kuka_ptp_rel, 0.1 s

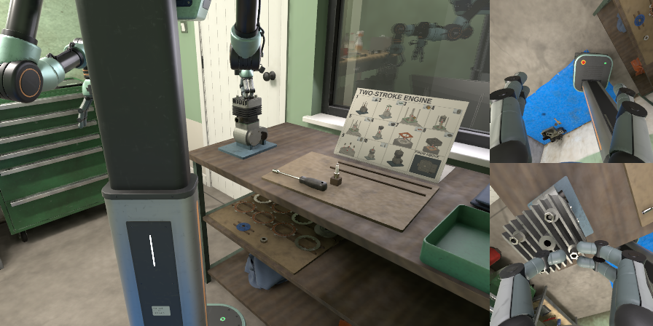R joints 30 -3 71 -3 -100 164, 600 -222 239, 0 0 -100, -95 -30 0, 14, tips 0 -16 129, 12 15 130, -12 15 131. L joints -30 12 134 11 -103 99, 277 253 239, 0 0 -100, 0 -100 0, 126, tips 0 75 145, 12 -74 147, -12 -74 147. Torso joints 943. Base. Camera -784 -250 540, 92 3 -40, 2 -100 -2

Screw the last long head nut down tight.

R: PTP_REL {A1 -0.03, A2 -0.01, A3 0.05, A4 0.03, A5 -0.03, A6 -6.41}
R: GRIP(13.5)
